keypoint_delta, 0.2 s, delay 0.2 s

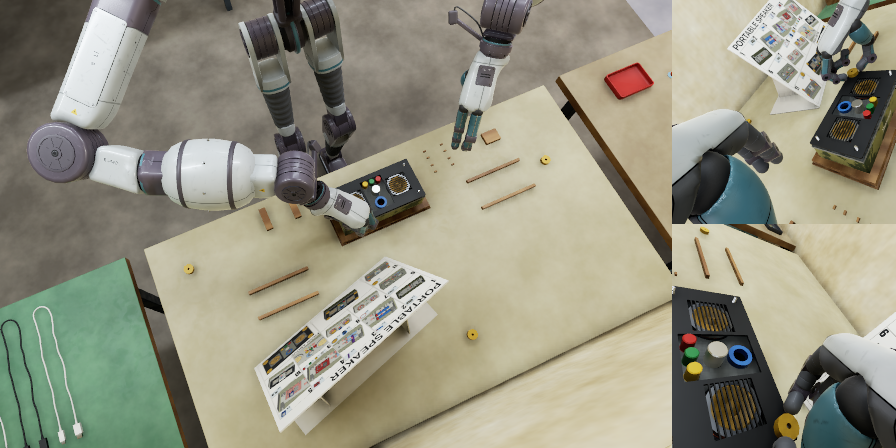R 16 1110 364, -2 100 -1, 93 2 -36, 13, tips 24 35 133, 27 81 136, 9 55 89. L 287 993 588, 1 100 0, 19 0 98, 119, tips 21 14 152, 29 -129 154, 6 -130 155. Base. Camera 1185, -1 95 31, 100 1 0

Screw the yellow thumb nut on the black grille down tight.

R500500500508500497493500502t485506500i515493500m500500500 L500500500t500500500i500500500m500500500 B500500500
